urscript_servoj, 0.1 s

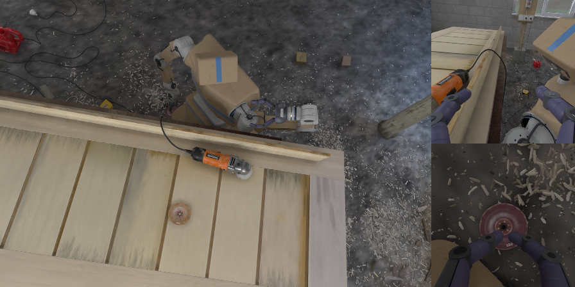R joints 31 36 -101 68 -3 -35 -128, 168 -333 73, 9 -8 -99, -67 -75 0, 5, tips 0 -7 146, 0 15 146. L joints 109 142 -17 114 2 85 -99, 131 317 999, 69 -66 -30, -66 -74 11, 92, tips 0 55 146, 0 -54 147. Torso joints 92. Camera 747 646 2216, -30 -24 -93, -79 60 10
servoj([0.5494, 0.6260, -1.7600, 1.1782, -0.0449, -0.6156, -2.2386]) # right
rq_move(244) # right
set_thumb([0.000, -0.007, 0.146]) # right
set_index([0.000, 0.015, 0.146]) # right
servoj([1.9031, 2.4774, -0.2970, 1.9941, 0.0359, 1.4807, -1.7260]) # left
rq_move(70) # left
set_thumb([0.000, 0.055, 0.146]) # left
set_index([0.000, -0.054, 0.147]) # left
set_torso([0.092])

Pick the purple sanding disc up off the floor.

rq_move(255) # right
set_thumb([0.000, -0.010, 0.145]) # right
set_index([0.000, 0.012, 0.145]) # right
rq_move(69) # left
